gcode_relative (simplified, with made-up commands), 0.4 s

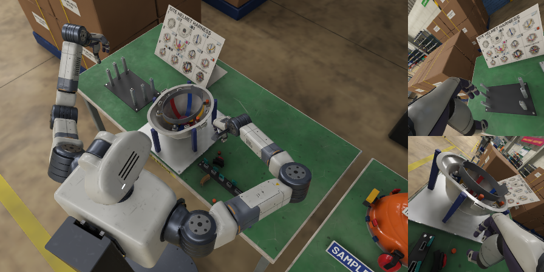R 580 -46 903, 1 0 -100, 49 87 0, 17, tips 15 24 124, 15 69 125, 7 44 74, -10 40 66, -21 39 60. L 599 550 1095, 0 0 -100, -96 -26 0, 55, tips 15 -12 125, 24 -82 126, 6 -82 125, -10 -40 66, -22 -39 59. Base. Camera -177 -377 2113, 50 27 -83, 47 -88 0

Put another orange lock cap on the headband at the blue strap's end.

T1 G91 G1 X-0.7 Y-1.2 Z-79.3 A0.1 B0.1 C11.1 S16.8
T2 G91 G1 X0.0 Y0.0 Z0.0 A0.0 B0.0 C0.0 S55.3
